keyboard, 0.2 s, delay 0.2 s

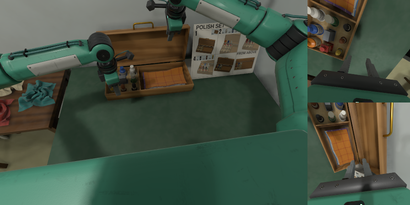R 72 352 584, -5 93 36, -13 -36 92, 24. L -168 473 369, -1 100 0, 36 0 -93, 46. Base. Head -8 58. Camera 1414, 0 85 53, 100 0 0

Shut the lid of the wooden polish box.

R> a24 r15 w10 i2 L> a27 r4 s21 q4 z10
